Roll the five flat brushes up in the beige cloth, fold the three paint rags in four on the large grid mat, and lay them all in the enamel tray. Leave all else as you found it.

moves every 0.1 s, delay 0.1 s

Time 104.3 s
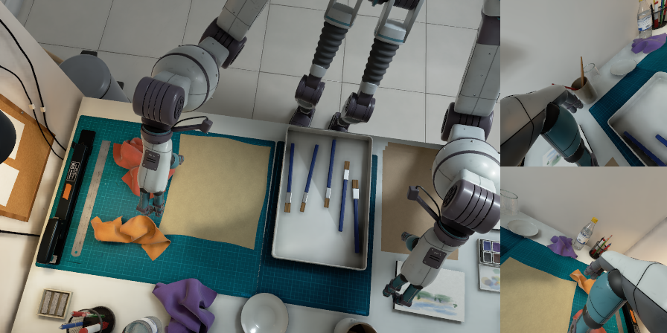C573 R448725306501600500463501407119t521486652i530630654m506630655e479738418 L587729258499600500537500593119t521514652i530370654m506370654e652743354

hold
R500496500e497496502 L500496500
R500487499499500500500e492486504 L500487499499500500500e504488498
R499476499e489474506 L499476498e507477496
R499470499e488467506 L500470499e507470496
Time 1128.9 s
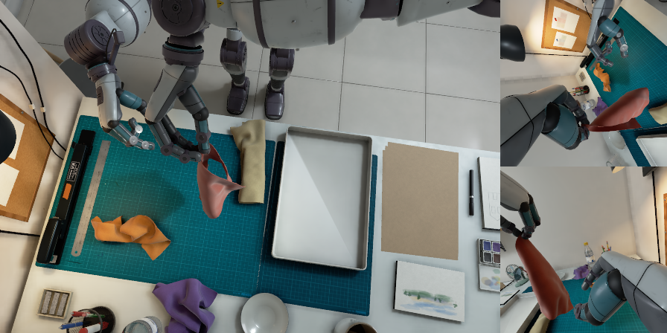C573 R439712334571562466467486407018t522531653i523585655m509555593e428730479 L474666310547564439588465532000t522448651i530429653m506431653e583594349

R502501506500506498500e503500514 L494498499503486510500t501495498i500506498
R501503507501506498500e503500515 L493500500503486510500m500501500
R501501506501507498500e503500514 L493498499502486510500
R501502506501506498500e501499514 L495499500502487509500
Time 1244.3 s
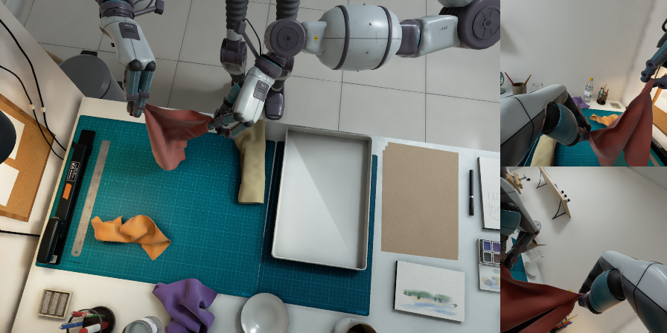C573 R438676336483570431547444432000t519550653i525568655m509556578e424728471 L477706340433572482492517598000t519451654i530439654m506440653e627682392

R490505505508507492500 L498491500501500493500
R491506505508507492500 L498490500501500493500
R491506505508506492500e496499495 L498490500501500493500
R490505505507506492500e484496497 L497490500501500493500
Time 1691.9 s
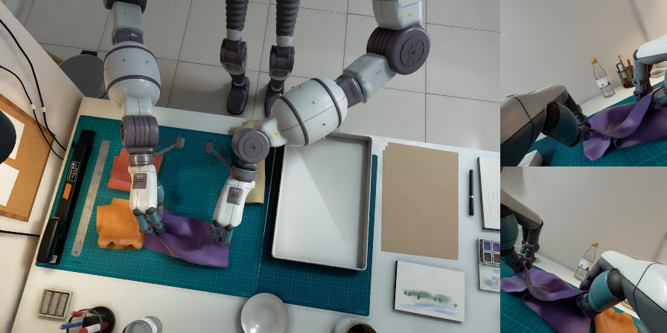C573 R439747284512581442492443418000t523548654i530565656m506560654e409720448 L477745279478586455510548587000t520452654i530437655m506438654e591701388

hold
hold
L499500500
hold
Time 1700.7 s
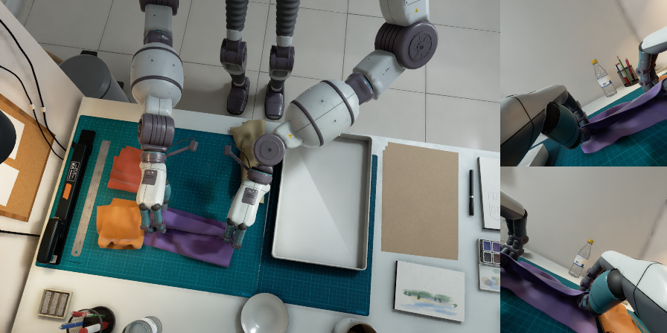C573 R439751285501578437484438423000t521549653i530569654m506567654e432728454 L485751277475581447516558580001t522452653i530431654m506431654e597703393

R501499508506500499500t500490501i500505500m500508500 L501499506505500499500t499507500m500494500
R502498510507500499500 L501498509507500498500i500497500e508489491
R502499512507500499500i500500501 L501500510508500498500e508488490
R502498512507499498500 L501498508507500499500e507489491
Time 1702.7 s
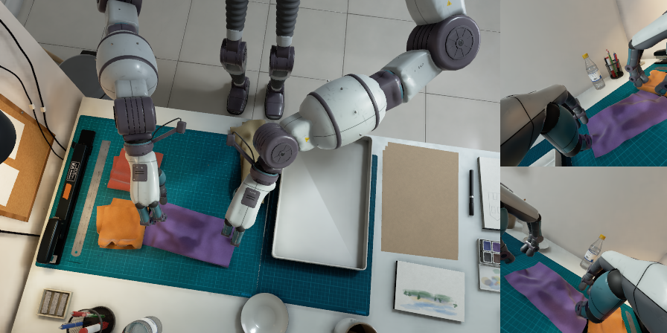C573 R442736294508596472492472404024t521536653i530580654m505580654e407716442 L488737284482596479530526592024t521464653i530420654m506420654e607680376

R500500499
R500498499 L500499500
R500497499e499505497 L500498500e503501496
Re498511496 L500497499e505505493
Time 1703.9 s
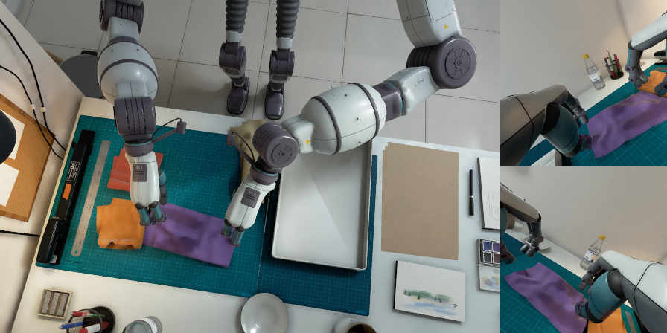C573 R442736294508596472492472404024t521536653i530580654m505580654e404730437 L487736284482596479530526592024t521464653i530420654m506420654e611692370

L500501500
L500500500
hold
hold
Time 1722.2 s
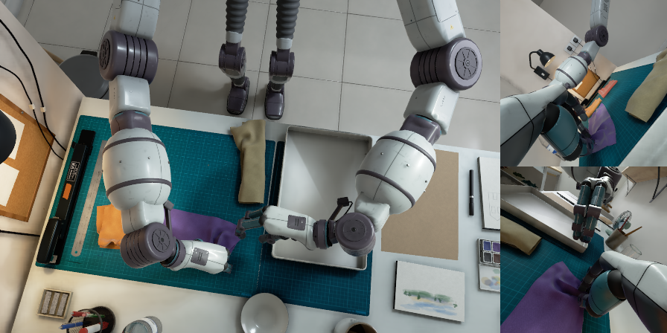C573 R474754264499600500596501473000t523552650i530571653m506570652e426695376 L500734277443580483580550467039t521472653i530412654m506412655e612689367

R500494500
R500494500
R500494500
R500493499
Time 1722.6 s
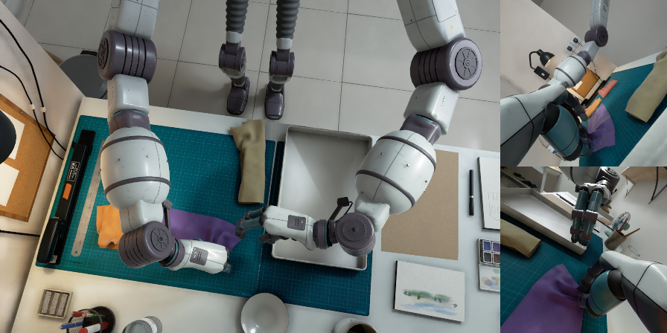C573 R474751264499600500596501473000t523552650i530571653m506570652e425694376 L500734277443580483580550467039t521472653i530412654m506412655e612689367

R500493499501500498500
R501492499502500497500
R501492499503500497500
R501491499503500496500
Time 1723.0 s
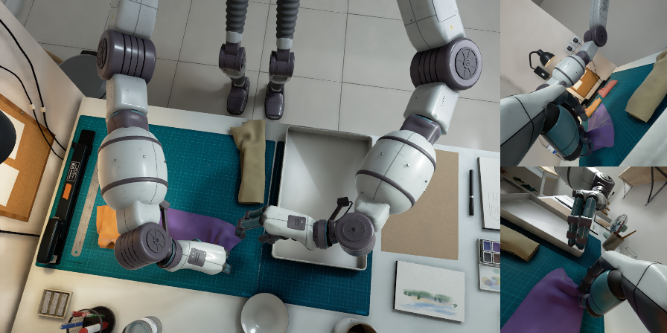C573 R474748264502600502596499473000t523552650i530571653m506570652e425693375 L500734277443580483580550467039t521472653i530412654m506412655e612689367

R500491499503500496500
R499491498503500497500
R500490498503500497500
R501491498503500496500
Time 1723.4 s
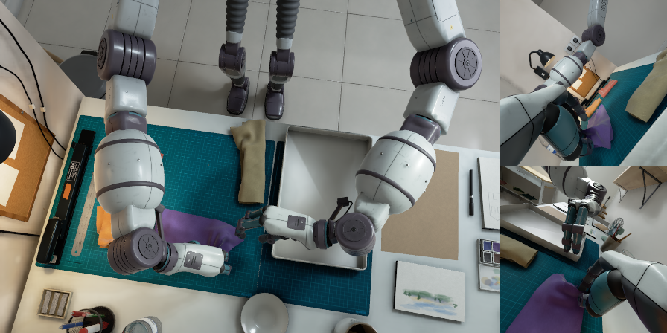C573 R475744263507600506596495473000t523552650i530571653m506570652e426691373 L500734277443580483580550467039t521472653i530412654m506412655e612689367

R501493499503500496500
R501492499503499497500
R500492499503499497500
R500492498503500497500
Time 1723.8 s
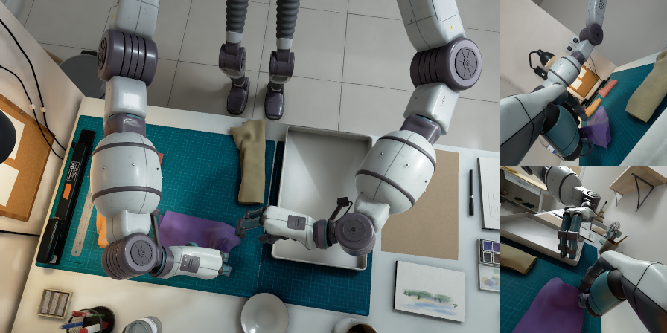C573 R475741263511599510596492473000t523552650i530571653m506570652e428687371 L500734277443580483580550467039t521472653i530412654m506412655e612689367

R500493499503500497500
R500493498503500497500
R500493498503500497500
R501493499503499497500
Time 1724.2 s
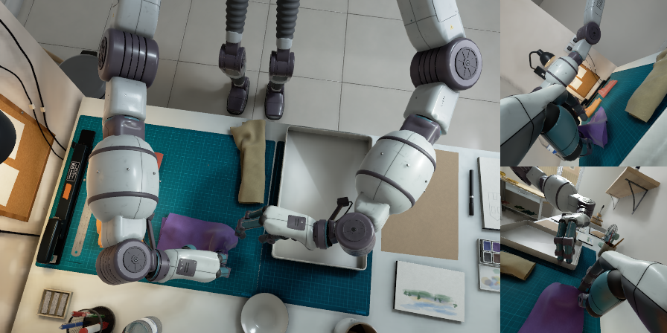C573 R475738263516598514596488473000t523552650i530571653m506570652e430684368 L500734277443580483580550467039t521472653i530412654m506412655e612689367

hold
R500498499500500499500
hold
hold
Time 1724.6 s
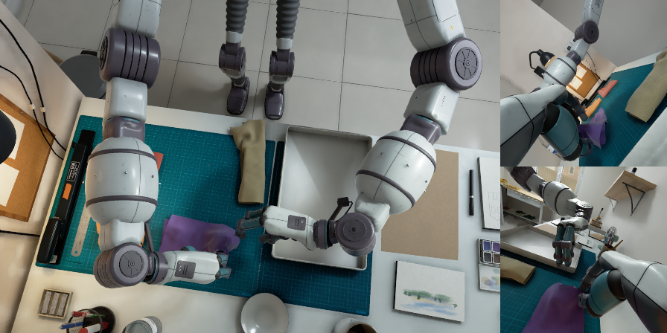C573 R476736263519597516595486473000t523552650i530571653m506570652e432681367 L500734277443580483580550467039t521472653i530412654m506412655e612689367

R500499500
hold
hold
hold
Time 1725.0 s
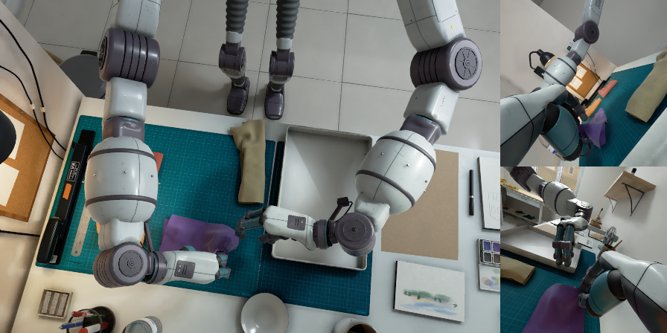C573 R476736263519597516595486473000t523552650i530571653m506570652e431681367 L500734277443580483580550467039t521472653i530412654m506412655e612689367

hold
R500501500500500499500
R499501500498499496500
R498501501495499492500
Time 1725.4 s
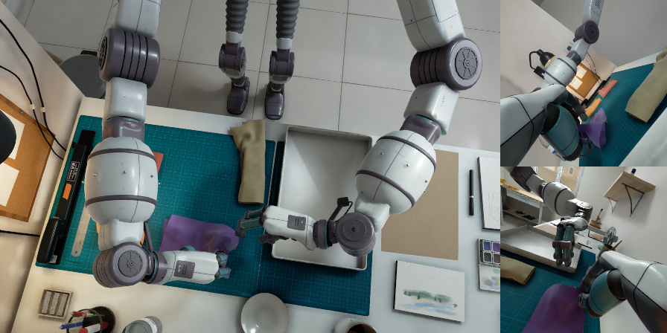C573 R476736263520597516595485474000t523552650i530571653m506570652e431681367 L500734277443580483580550467039t521472653i530412654m506412655e612689367

R497502502494498489500
R497503502494498489500
R499502501494498489500
R499502501494498489500
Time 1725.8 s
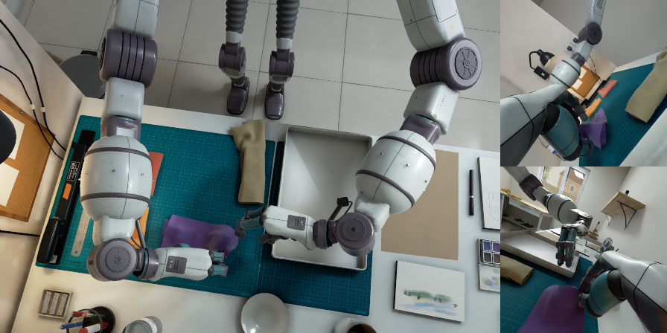C573 R475737263532594510593471477000t523552650i530571653m506570652e429685369 L500734277443580483580550467039t521472653i530412654m506412655e612689367

R498503502494498489500
R498503502494498489500
R498503501495499489500
R498504501496500490500
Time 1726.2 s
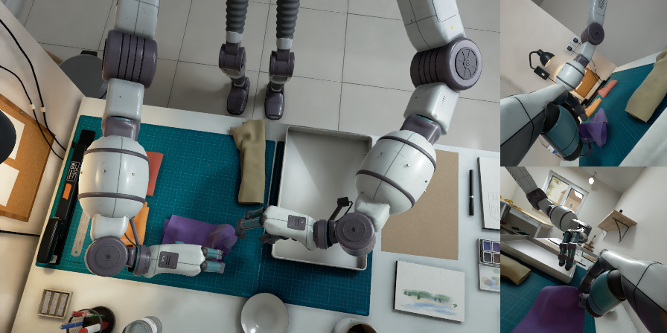C573 R475737263546589503588455483000t523552650i530571653m506570652e429689371 L500734277443580483580550467039t521472653i530412654m506412655e612689367

R498504501496500491500
R498504501496500491500
R498503501496500491500
R498505501497500491500
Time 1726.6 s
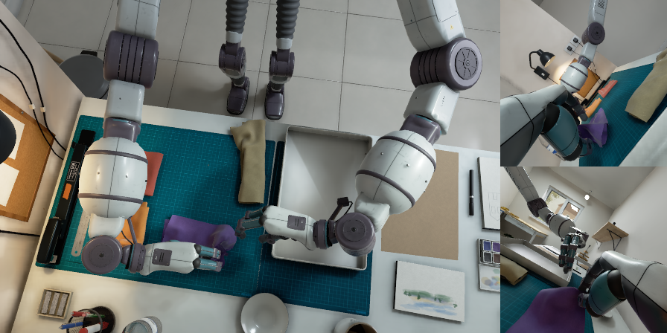C573 R475738263559580497580441487000t523552650i530571653m506570652e430690371 L500734277443580483580550467039t521472653i530412654m506412655e612689367

R498505500497499491500
R498504500497499491500
R499502501497500493500e507470484
R499501502498500496500
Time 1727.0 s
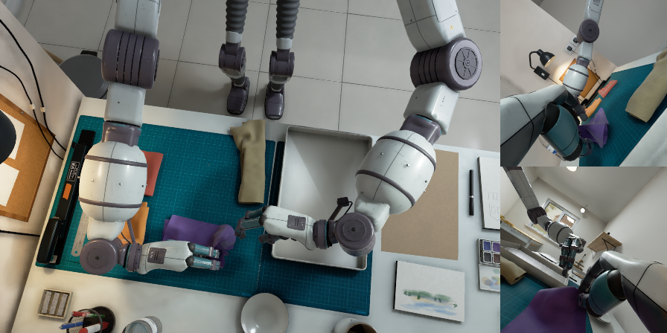C573 R475740263570571494571430490000t523552650i530571653m506570652e432682367 L500734277443580483580550467039t521472653i530412654m506412655e612689367

hold
hold
hold
hold
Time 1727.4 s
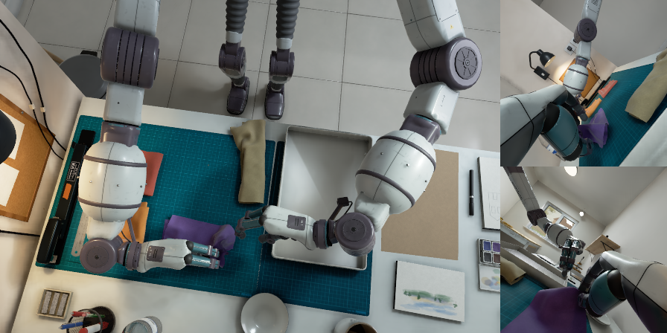C573 R474740264571570492569428491000t523552650i530571653m506570652e433679365 L500734277443580483580550467039t521472653i530412654m506412655e611689367

Re502495497
Re504488494
R501500500 L500500501
B501500500
R500501502 L500500501
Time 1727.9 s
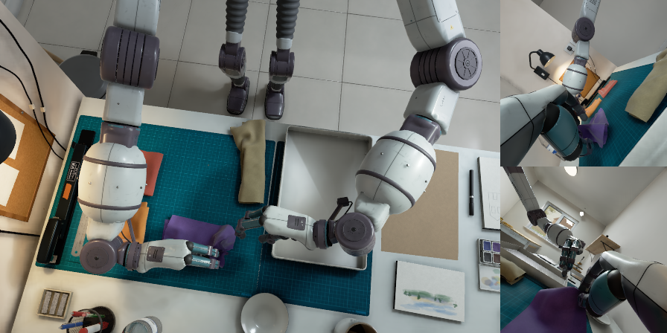C573 R474740263571570493569428491000t523552650i530571653m506570652e434675364 L500734277443580483580550467039t521472653i530412654m506412655e612689367

R500500501 L500500501 B502500500
hold
hold
L500500501
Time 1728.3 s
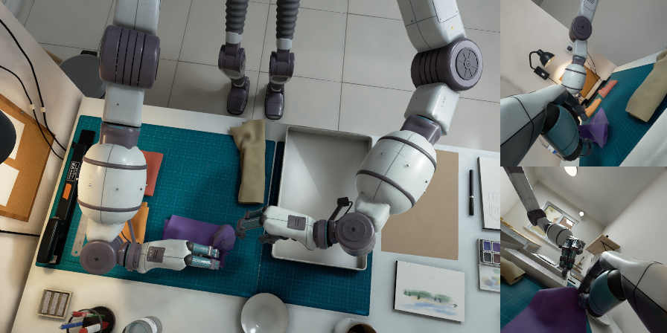C573 R474740263571570493569428491000t523552650i530571653m506570652e435672361 L500734277443580483580550467039t521472653i530412654m506412655e612689366

hold
hold
hold
hold
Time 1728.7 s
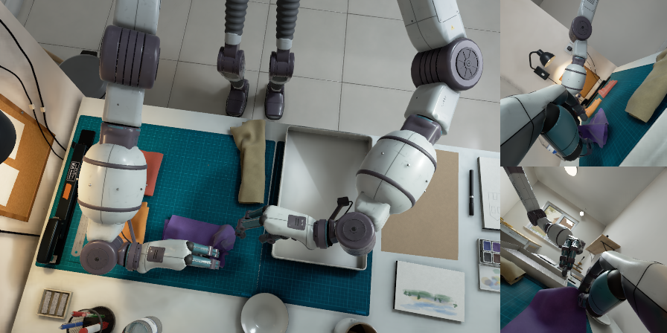C573 R474740263571570493569428491000t523552650i530571653m506570652e435672361 L500734278443580483580550467039t521472653i530412654m506412655e612689367

B504500500
B516500500
B529500500
B535500500
B528500500
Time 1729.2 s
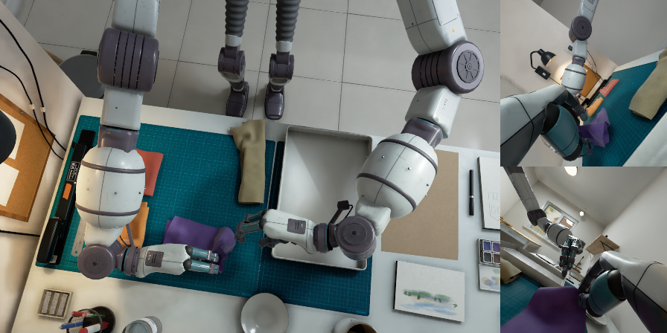C573 R474738259571570492569428492000t523552650i530571653m506570652e435672356 L500732273443580482580550466039t521472653i530412654m506412655e612689361

hold
hold
hold
hold
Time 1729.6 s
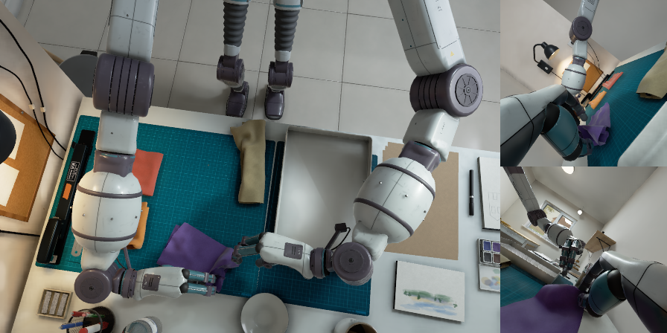C573 R472741249571570493569428491000t523552650i530571653m506570652e433673348 L498735263443580484580550467039t521472653i530412654m506412655e610689353

hold
hold
hold
hold
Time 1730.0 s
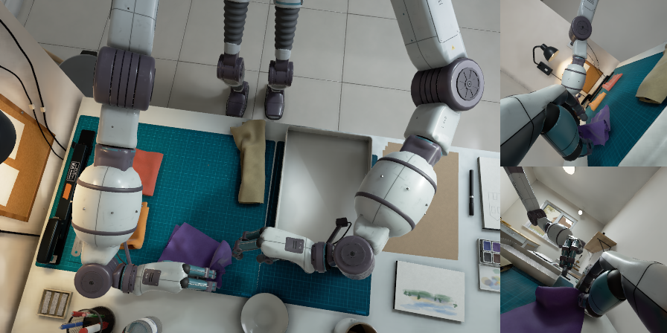C573 R473741251571570493569429491000t523552650i530571653m506570652e434672349 L499734265443580483580550467039t521472653i530412654m506412655e610689354

hold
hold
hold
hold
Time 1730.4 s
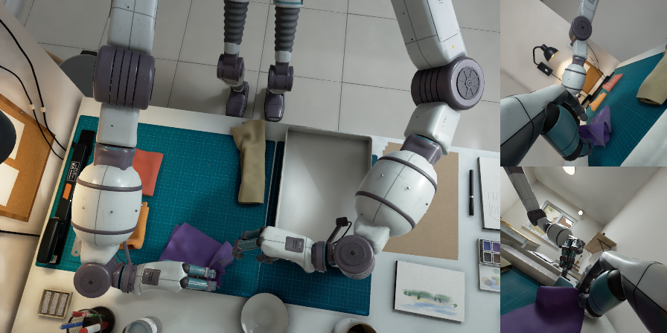C573 R473739251571570493569428491000t523552650i530571653m506570652e434672349 L499733265443580483580550467039t521472653i530412654m506412655e610689354

R500499500
hold
hold
hold
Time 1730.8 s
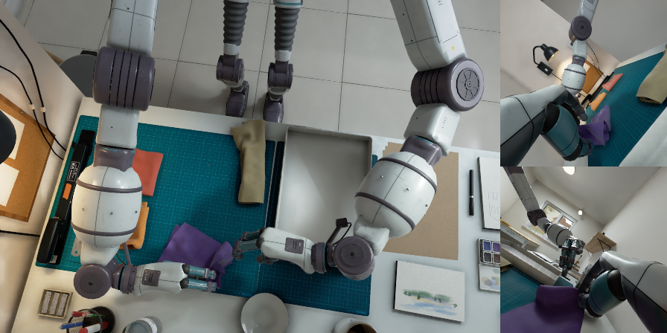C573 R473740251571570493569428491000t523552650i530571653m506570652e434672349 L499734265443580483580550467039t521472653i530412654m506412655e610689354

hold
hold
hold
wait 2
R500499499
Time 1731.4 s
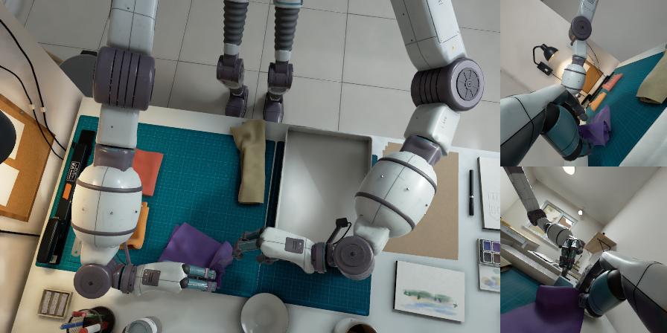C573 R473740251571570493569428491000t523552650i530571653m506570652e434672349 L499734265443580483580550467039t521472653i530412654m506412655e610689354

R499497498
R498496498500499500500e493516508
R498495499e491522511
R498494500500499501500e491523512
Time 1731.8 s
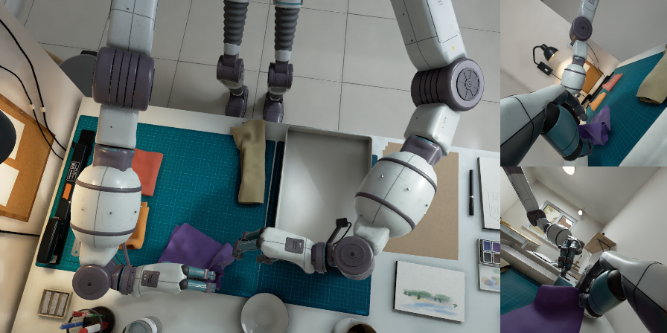C573 R472739250571570493569429491000t523552650i530571653m506570652e432674350 L499734265443580483580550467039t521472653i530412654m506412655e610689354

R499489500499499501500e491521511
R499490503e489525514
R500490506500499500500e489527515
R501488508500498500500e488525516
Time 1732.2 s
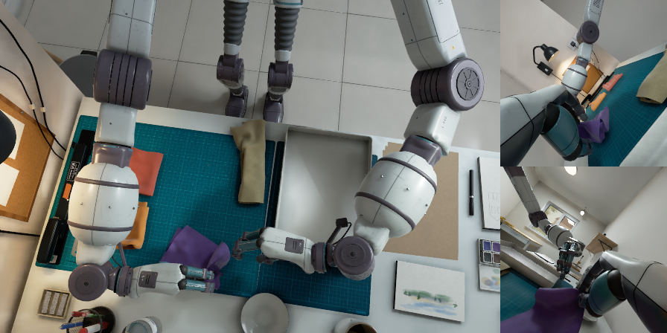C573 R472736250570571494571430493000t523552650i530571653m506570652e428684355 L499734265443580483580550467039t521472653i530412654m506412655e610689354

R502487511500498501500e488525517
R503487513500498501500e489525518
R503486515499498501500e490522518
R504487517
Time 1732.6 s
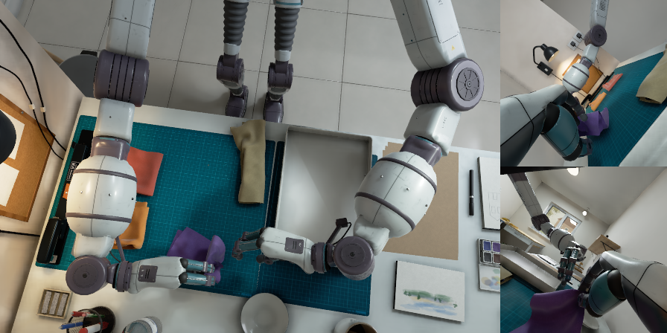C573 R472730255568573496573431495000t523552650i530571653m506570652e423694362 L499734265443580483580550467039t521472653i530412654m506412655e610689354

R504487517500498500500
R504490517501498500500 L500500500
R505492515500498500500
R504494512500498500500
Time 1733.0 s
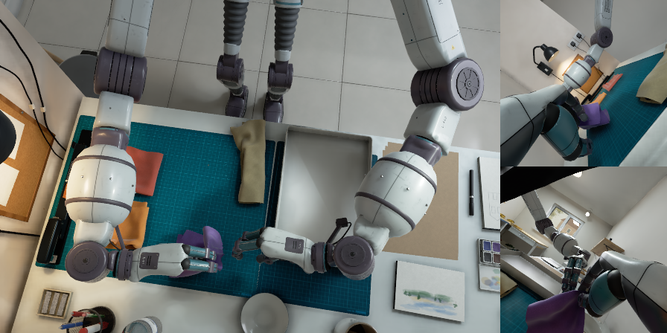C573 R474725262567574497574433497000t523552650i530571653m506570652e420702370 L499734265443580483580550467039t521472653i530412654m506412655e610689354

R502495509
R501497505
hold
hold
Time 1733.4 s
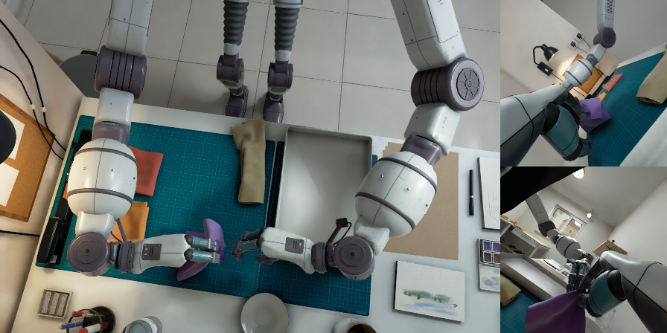C573 R475723266567574498574433498000t523552650i530571653m506570652e418706373 L499734265443580483580550467039t521472653i530412654m506412655e610689354

hold
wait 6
R500500500500500501500
hold
hold
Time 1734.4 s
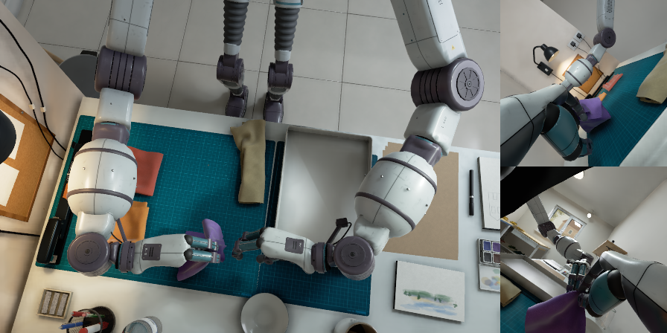C573 R475723266567574498574433498000t523552650i530571653m506570652e418705373 L499734265443580483580550467039t521472653i530412654m506412655e610689354

hold
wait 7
L499501502499504502500t500501500i500499500
L497501503498507505500t500502500i500498500m500498500
R500500500 L496502504497509506500t500505500i500495500m500495500
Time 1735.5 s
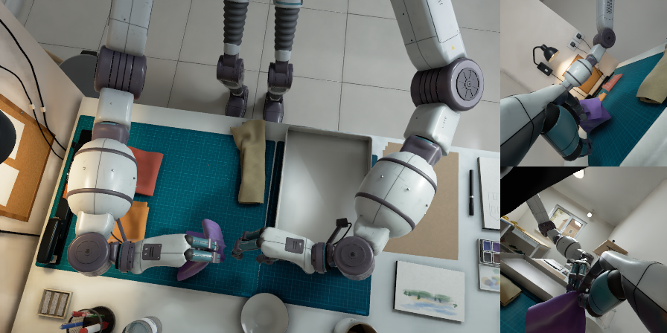C573 R475723266567574498574433498000t523552650i530571653m506570652e418705373 L499734265443580483580550466039t521472653i530412654m506412655e610690354

L497502504497509506500t500502500i500499500m500498500
L497502504497509505500t500504500i500496500m500497500
L497501503498509505500t500501500i500499500m500499500
L496501503498509505500t500505500i500495500m500495500
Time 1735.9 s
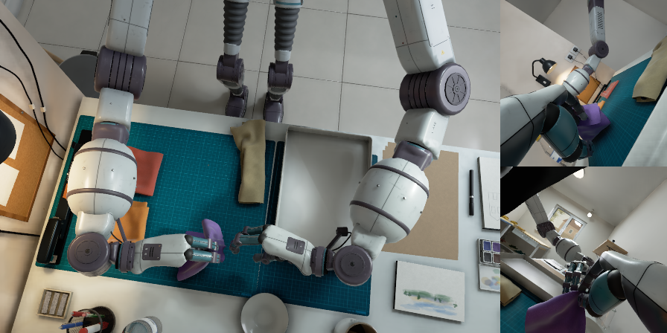C573 R475723266567575498574433498000t523552650i530571653m506570652e418705373 L497734267434574487570555455046t521475653i530409654m506409655e604693353

L496502504498509506500t501501500i499499500m500499500
L496502504497509506500t501504500i499496500m500496500
L496501504497508505500t500501500i500499500m500499500
L494501504498507505500t500505500i500496500m500496500
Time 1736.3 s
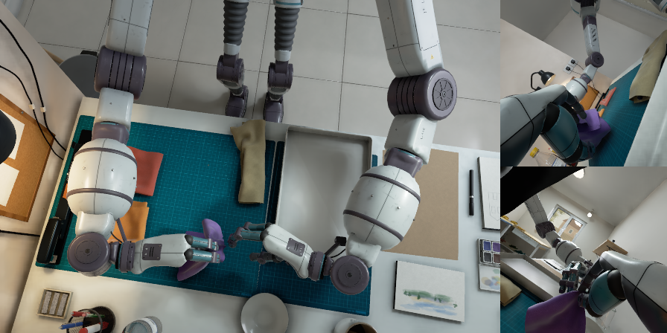C573 R475723266567575498575433498000t523552650i530571653m506570652e418705373 L495734269426567494558558443053t521478653i530405654m506405655e597694351

L492501504499507504500t500501500i500499500m500499500
L491501504500507504500t500504500i500496500m500496500
L490500504500507504500t500501500i500499500m500499500
L491501504500506504500t500504500i500496500m500496500
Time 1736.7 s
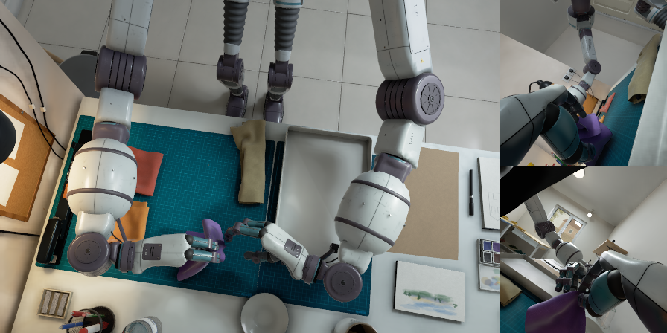C573 R475723266567575498575433498000t523552650i530571653m506570652e418705373 L492734271421562501547561436059t521482653i530402654m506402655e590695349

L491500504500506504500t500501500i500499500m500499500e482496492
L491501503499507504500t500504500i500496500m500496500e481495492
L490501503499507504500t500501500i500499500m500499500e478496492
L490503504500506504500t500504500i500496500m500496500e477498493
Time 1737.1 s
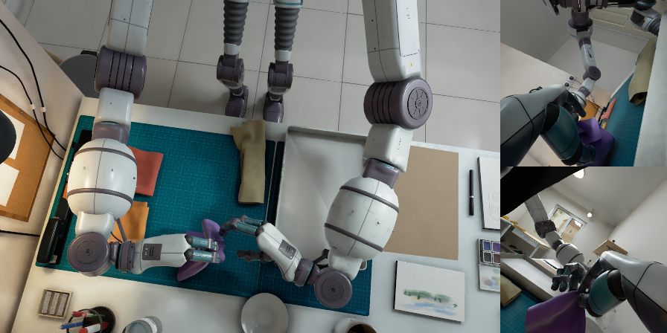C573 R475722266567575498574433498000t523552650i530571653m506570652e418705373 L488734273418557508537563432065t521484653i530399654m506399655e582694346

L491500503500506504500t500507500i500494500m500494500
Lt500510500i500491500m500491500
L498500501t500509500i500491500m500492500
L500500500500500500500
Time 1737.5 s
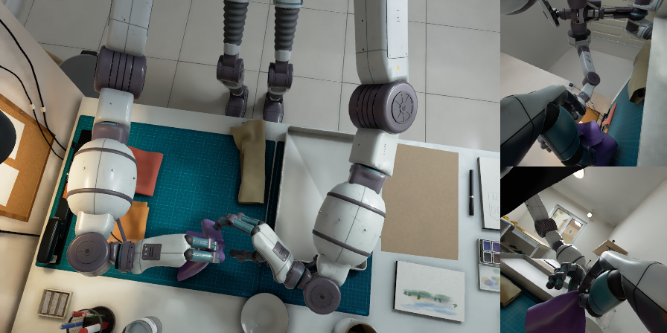C573 R475723266567574498574433498000t523552650i530571653m506570652e418705373 L485734274416552514528564429079t521491653i530392655m505392655e574693343

Lm500497500
hold
hold
hold
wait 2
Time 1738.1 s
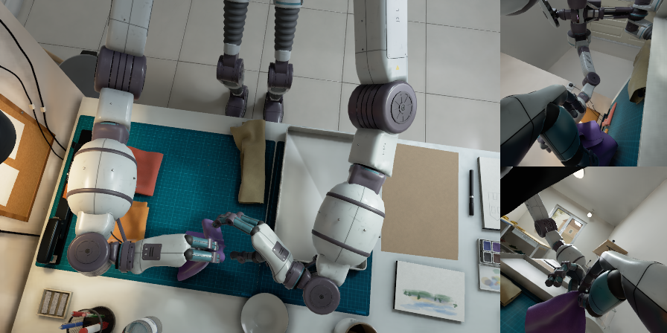C573 R475723266567574498574433498000t523552650i530571653m506570652e418705373 L485734274416552514528564429090t521497653i530387655m505387655e574693343

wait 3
L494500501
L488501502
L485501502
L486501501
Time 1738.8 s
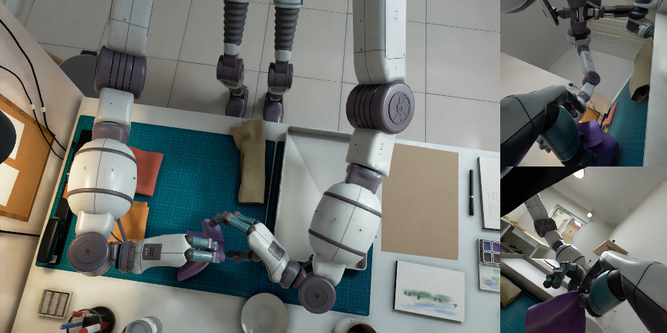C573 R475723266567575498574433498000t523552650i530571653m506570652e418705373 L482735275416552514528565429090t521497653i530387655m505387655e572693343

L485500501
L485500502
L485501502
L487501502i500501500m500501500
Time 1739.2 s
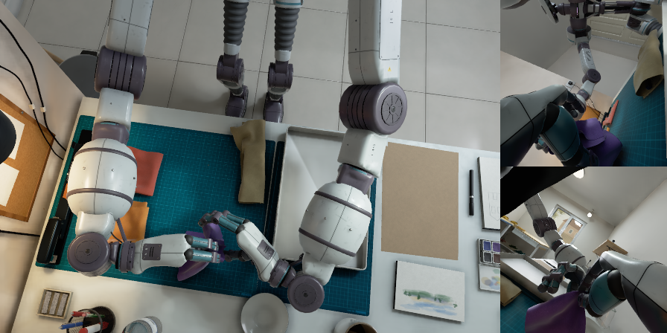C573 R475723266567575498574433498000t523552650i530571653m506570652e418705373 L476735275416552514528564429090t521497653i530387655m505387655e568693343

L492499503
L498497504t500499500
L502496505
L503496505t500498500i500501500m500501500
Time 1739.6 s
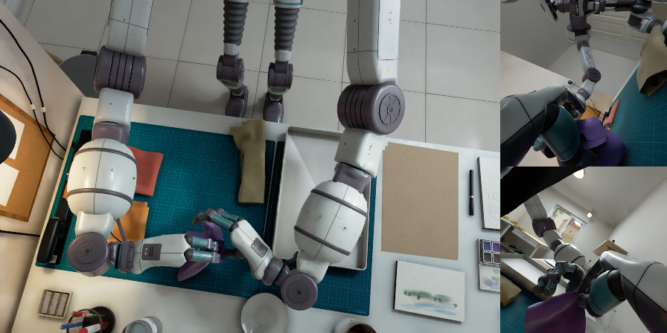C573 R475723266567574498574433498000t523552650i530571653m506570652e418705373 L473734277416552514528564429089t521497653i530387655m505387655e568694344

L505496503t500496500i500503500
L505497501501500501500t500498500i500502500e508499500
L506498500502499501500t500497500i500502500e507499500
L506498500t500499500m500502500
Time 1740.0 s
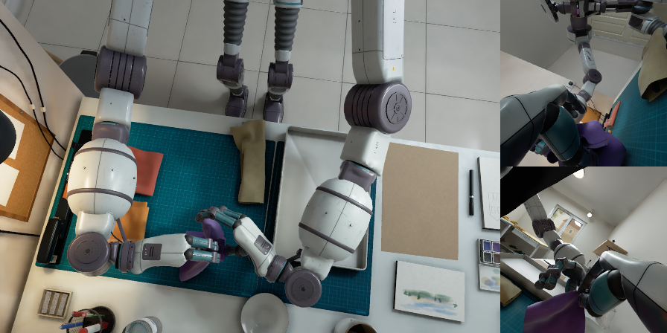C573 R475723266567574498574433498000t523552650i530571653m506570652e418706373 L475733278416552514528565429085t521494653i530390655m505388655e572695344

L506497500501499501500t500498500i500502500m500501499
L506497501502499501500t500494500i500504500m500502499
L506498501t500499500i500502500m500502500
L507497500502500500500t500497500i500502500
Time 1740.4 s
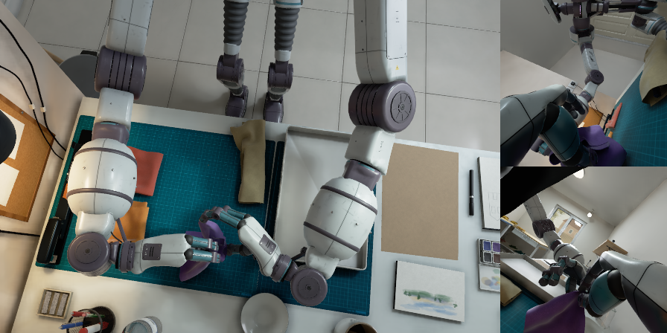C573 R475723266567574498574433498000t523552650i530571653m506570652e418705373 L477732278415551514529567432079t521490653i530393655m505390654e575696345

L507498500t500501500m500503500
L507497500502500500500t500499500i500502500m500502500
L506497501t500499500i500501500m501500500
L506497501502500500500t500495500i500503500m500501500
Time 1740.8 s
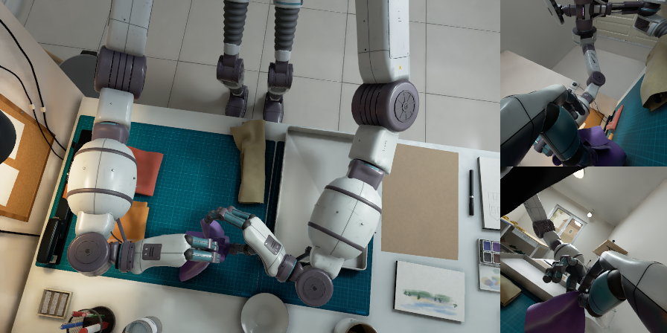C573 R475723266567574498574433498000t523552650i530571653m506570652e418705373 L480731278415551515529568433076t521490653i530394654m506393654e577696346

L504499500t500499500i500501500m500502500
hold
R500500500 Lt500502500i500499500
L500499500
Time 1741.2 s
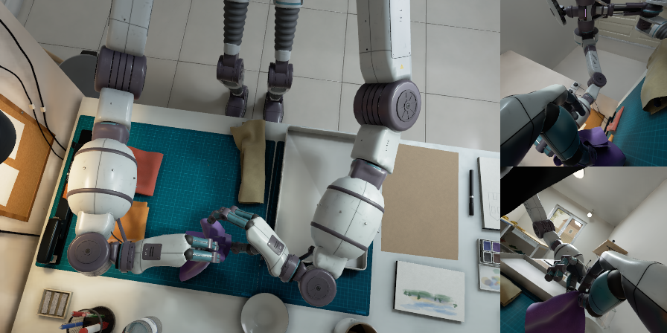C573 R475723266567574498574433498000t523552650i530571653m506570652e418705373 L481730278415550516529569434073t521488653i530396654m506394654e578696346

hold
hold
hold
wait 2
L498501496502499501500
